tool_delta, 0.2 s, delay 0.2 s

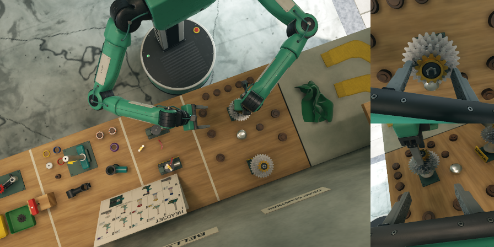R 94 1252 139, 80 59 9, 11 0 -99, 77. L 278 1319 189, 1 100 0, 100 -1 0, 69. Base. Camera 1457, 0 100 9, 100 0 0

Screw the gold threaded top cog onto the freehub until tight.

R500500500 L500500500500500396500 B500500500
